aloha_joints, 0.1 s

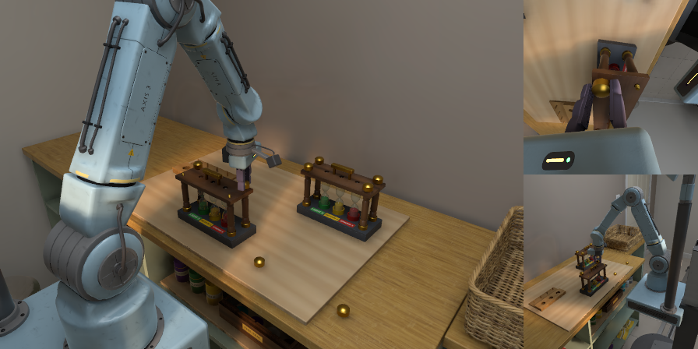R joints -4 21 7 122 -15 43 -106, 460 68 166, 0 0 -100, -94 -33 0, 25. Torso joints 571. Base. Camera -135 -514 614, 67 59 -45, 65 -76 -1
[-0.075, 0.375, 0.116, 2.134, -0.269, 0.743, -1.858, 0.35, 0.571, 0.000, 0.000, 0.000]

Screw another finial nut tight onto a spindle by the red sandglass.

[-0.185, 0.373, -0.002, 2.132, -0.196, 0.748, -1.429, 0.00, 0.571, 0.000, 0.000, 0.000]
